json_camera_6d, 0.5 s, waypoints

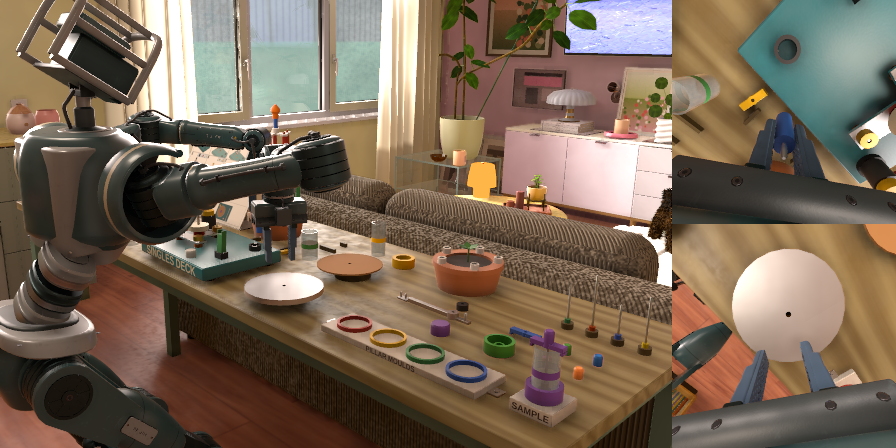R -120 68 1465, 0 96 27, 95 -9 31, 40. L -202 -17 1812, 0 97 26, -97 -6 22, 21. Base. Camera 562, 0 -96 -26
{"right": {"position": [-0.120, 0.068, 1.465], "rotation": [-0.321, -0.250, 0.913, 0.947, -0.089, 0.308], "gripper": 0.040}, "left": {"position": [-0.202, -0.017, 1.812], "rotation": [-0.229, 0.253, -0.940, -0.973, -0.056, 0.222], "gripper": 0.021}, "base": [0.000, 0.000, 0.000]}

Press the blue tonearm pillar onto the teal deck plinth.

{"right": {"position": [-0.120, 0.068, 1.465], "rotation": [-0.321, -0.251, 0.913, 0.947, -0.089, 0.308], "gripper": 0.040}, "left": {"position": [-0.206, -0.004, 1.727], "rotation": [-0.201, 0.249, -0.947, -0.979, -0.055, 0.194], "gripper": 0.010}, "base": [0.000, 0.000, 0.000]}
